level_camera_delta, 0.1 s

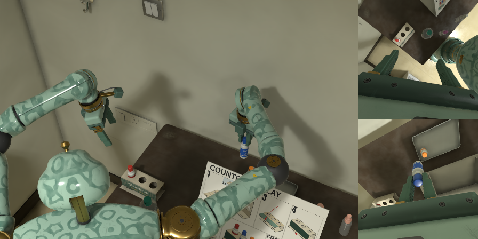R 170 1394 1193, 0 100 1, 78 1 -63, 19. L -269 1207 1087, 26 97 -1, -4 0 -100, 84. Base. Camera 1650, -3 73 68, 100 4 0

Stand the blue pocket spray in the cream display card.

R449491507500500500490 L500500500 B500500500
